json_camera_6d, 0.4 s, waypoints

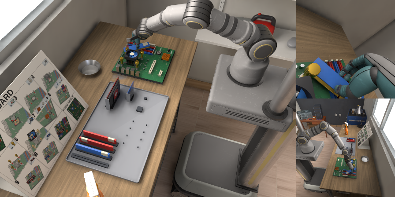R -58 -266 1391, -5 61 79, -28 -77 58, 18, tips 13 24 104, 20 53 106, 6 55 105. Base. Camera 926, 3 -65 -76
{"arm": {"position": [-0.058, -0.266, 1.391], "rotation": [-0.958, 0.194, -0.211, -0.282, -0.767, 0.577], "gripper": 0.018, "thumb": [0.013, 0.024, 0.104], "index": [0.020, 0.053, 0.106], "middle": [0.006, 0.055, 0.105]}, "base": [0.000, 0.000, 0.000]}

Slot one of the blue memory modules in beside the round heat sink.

{"arm": {"position": [-0.059, -0.279, 1.386], "rotation": [-0.961, 0.191, -0.201, -0.274, -0.765, 0.583], "gripper": 0.003, "thumb": [0.014, 0.032, 0.102], "index": [0.019, 0.049, 0.105], "middle": [0.005, 0.051, 0.105]}, "base": [0.000, 0.000, 0.000]}
